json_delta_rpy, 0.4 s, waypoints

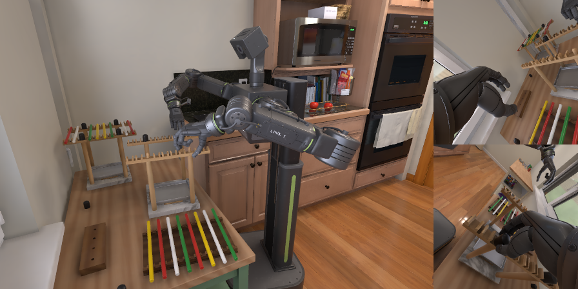R 400 -30 272, 0 2 -100, -13 99 2, 17, tips 12 23 105, 20 52 106, 5 52 105, -8 36 47, -18 35 43. L 391 392 350, 34 -19 -92, -81 44 -39, 37, tips 12 -15 104, 20 -64 106, 6 -64 105, -8 -34 56, -18 -32 50. Base. Camera 416 1066 614, -16 -92 -35, -98 17 -2

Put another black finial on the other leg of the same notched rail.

{"right": {"position": {"x": 0.0, "y": 0.1, "z": 5.6}, "grip": 0.27, "thumb": {"thumb_x": -0.1, "thumb_y": -2.7, "thumb_z": 0.1}, "index": {"index_x": 0.3, "index_y": 3.1, "index_z": 0.4}, "middle": {"middle_x": 0.0, "middle_y": 3.1, "middle_z": 0.5}, "ring": {"ring_x": -0.1, "ring_y": -0.3, "ring_z": 0.2}, "little": {"little_x": 0.3, "little_y": 0.0, "little_z": 0.0}}, "left": {"position": {"x": 0.1, "y": 0.3, "z": 0.0}, "grip": 0.48, "thumb": {"thumb_x": 0.1, "thumb_y": 0.8, "thumb_z": 0.0}, "index": {"index_x": -0.3, "index_y": 0.1, "index_z": -0.8}, "ring": {"ring_x": 0.0, "ring_y": 0.1, "ring_z": -0.2}, "little": {"little_x": 0.2, "little_y": -0.2, "little_z": -0.3}}, "base": {"forward": 0.1, "left": 0.0, "turn_left": 0.0}}
